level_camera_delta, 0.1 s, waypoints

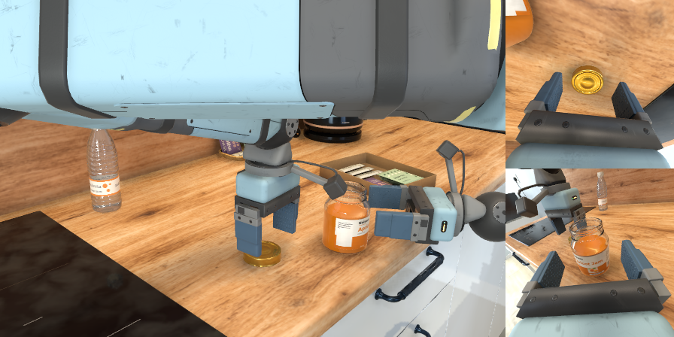R 203 298 666, -99 0 14, 14 0 99, 94. L 25 320 624, 0 100 0, -60 0 -80, 82. Camera 366, 0 33 94, 100 -1 0

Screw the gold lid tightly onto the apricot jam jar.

R462510506499500499500 L492518508500501500500
